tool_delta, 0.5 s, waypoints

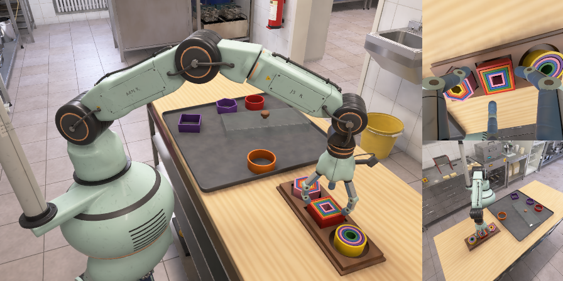R 295 633 662, 0 100 1, -44 0 -90, 89, tips 0 -52 147, 45 26 147, -45 26 147. Base. Camera 705, -1 56 83, 100 1 0

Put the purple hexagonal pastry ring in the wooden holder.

R411422467500500480499t500500500i499500500m501500500 B500500500
